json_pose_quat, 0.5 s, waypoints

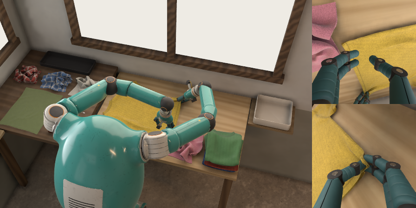R 641 -196 785, 13 61 -78, 73 -59 -34, 0, tips 0 -4 141, 12 7 145, -12 5 145. L 377 -173 842, 13 12 -98, 21 97 15, 21, tips 0 20 145, 12 -19 147, -12 -19 147. Base. Camera -779 -534 2407, 63 22 -75, 30 -95 -2
{"right": {"position": [0.641, -0.196, 0.785], "rotation": [0.272, -0.872, -0.362, -0.188], "gripper": 0.000, "thumb": [0.000, -0.004, 0.141], "index": [0.012, 0.007, 0.145], "middle": [-0.012, 0.005, 0.145]}, "left": {"position": [0.377, -0.173, 0.842], "rotation": [0.059, 0.111, 0.990, 0.069], "gripper": 0.021, "thumb": [0.000, 0.020, 0.145], "index": [0.012, -0.019, 0.147], "middle": [-0.012, -0.019, 0.147]}, "base": [0.000, 0.000, 0.000]}

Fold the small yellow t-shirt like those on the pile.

{"right": {"position": [0.640, -0.195, 0.786], "rotation": [0.272, -0.872, -0.362, -0.187], "thumb": [0.000, 0.010, 0.134], "index": [0.012, -0.008, 0.138], "middle": [-0.012, -0.007, 0.138]}, "left": {"position": [0.437, -0.092, 0.876], "rotation": [0.047, 0.225, 0.972, 0.044], "gripper": 0.022, "thumb": [0.000, 0.020, 0.146]}}
